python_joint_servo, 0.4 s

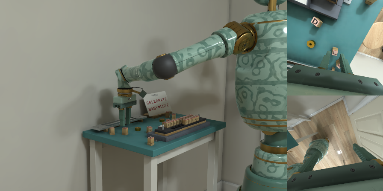R joints 42 88 -10 115 162 -151 90, 339 -457 342, 0 0 -100, 0 -100 0, 110. L joints 36 69 -41 86 101 -96 57, 428 502 56, 0 0 -100, -31 95 0, 30. Torso joints 347. Base. Camera -804 1380 438, 77 -61 -17, -62 -78 1
right.servo_j([0.725, 1.533, -0.168, 2.005, 2.824, -2.629, 1.568])
right.gripper.move(0.110)
left.servo_j([0.635, 1.196, -0.715, 1.500, 1.762, -1.672, 0.994])
left.gripper.move(0.030)
torso.move(0.347)
base.move(0.000, 0.000, 0.000)

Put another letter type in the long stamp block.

right.servo_j([0.727, 1.532, -0.169, 2.005, 2.826, -2.632, 1.570])
left.servo_j([0.620, 1.174, -0.719, 1.474, 1.732, -1.642, 0.972])
